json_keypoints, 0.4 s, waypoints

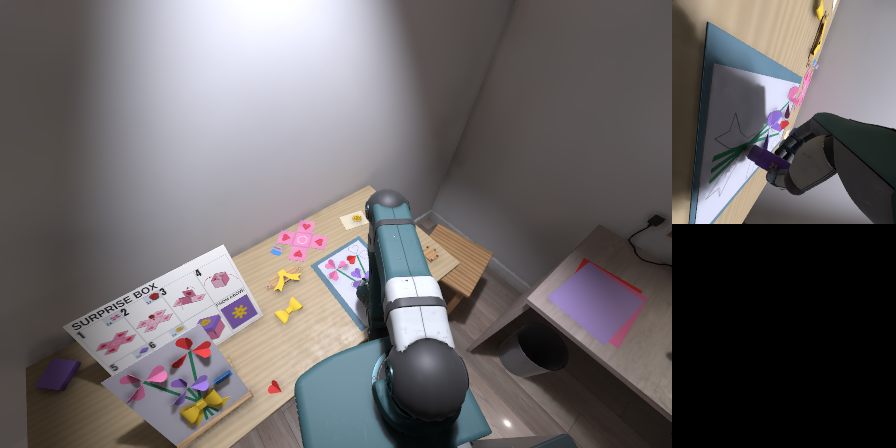R 404 -112 58, 50 -72 -48, 79 61 -8, 19, tips 16 29 124, 21 62 125, 5 63 126. Base. Camera 13 152 962, 61 -17 -78, -28 -96 0
{"arm": {"points": [344.2, -25.5, 115.5, 389.2, -123.5, 59.4, 419.8, -100.1, 56.3], "thumb": [16.3, 29.3, 124.1], "index": [21.2, 62.5, 125.1], "middle": [4.6, 63.4, 125.6]}, "base": [0.0, 0.0, 0.000]}

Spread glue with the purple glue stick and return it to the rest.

{"arm": {"points": [361.1, -48.0, 150.8, 401.0, -139.2, 82.6, 421.5, -126.9, 82.5], "thumb": [19.3, 47.4, 118.1], "index": [20.4, 50.6, 121.4], "middle": [4.2, 56.7, 122.3]}}
